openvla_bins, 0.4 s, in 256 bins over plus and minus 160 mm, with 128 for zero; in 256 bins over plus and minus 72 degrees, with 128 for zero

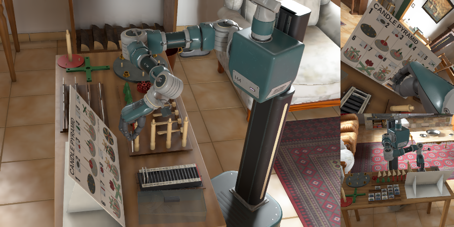R -128 73 1464, -11 78 62, -98 0 -18, 0, tips 15 41 125, 24 54 125, 7 55 125, -10 43 56, -22 42 51. Base. Camera 1155, 5 -78 -63

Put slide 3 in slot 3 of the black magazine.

168 172 116 127 128 128 0 128 128 128 128 128 128 128 128 128 128 128 128 128 128 128 128 128 128
